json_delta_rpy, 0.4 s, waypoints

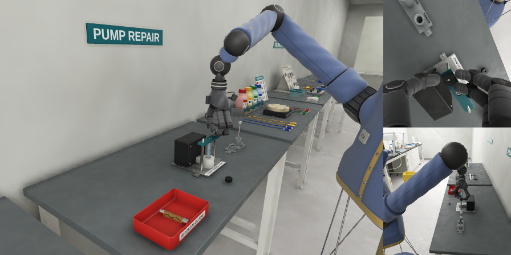R 693 -88 950, -1 0 -100, -46 89 1, 28, tips 0 -26 159, 15 25 160, -15 24 160. Camera 715 891 1289, 7 -95 -31, -99 -9 4

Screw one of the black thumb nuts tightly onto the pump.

{"arm": {"position": {"x": 1.7, "y": 2.5, "z": 0.6}, "rotation": {"roll": 0.0, "pitch": -0.4, "yaw": 45.8}, "thumb": {"thumb_x": 0.0, "thumb_y": 0.4, "thumb_z": -0.3}, "index": {"index_x": 0.0, "index_y": 0.3, "index_z": 0.2}, "middle": {"middle_x": 0.0, "middle_y": 0.2, "middle_z": 0.0}}}
